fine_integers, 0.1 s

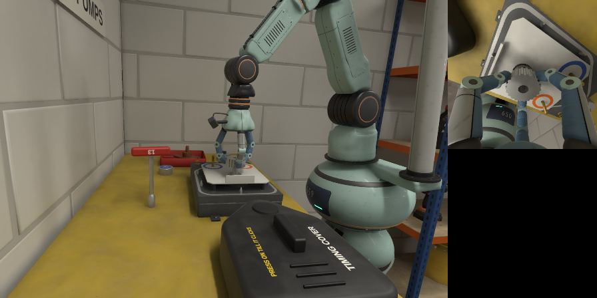R 381 63 980, -1 -1 -100, 1 -100 1, 48, tips 0 -30 145, 28 17 146, -29 17 145. Base. Camera 547 748 1161, -18 -96 -21, -98 17 5
38133,6303,98022,31291,152,-108,4825,0,-3021,14496,2797,1670,14557,-2918,1664,14546,0,0,0

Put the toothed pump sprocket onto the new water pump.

38140,6314,97740,31292,155,-90,3370,0,170,12806,-1430,-567,11570,1329,-792,11547,-5,1,-1
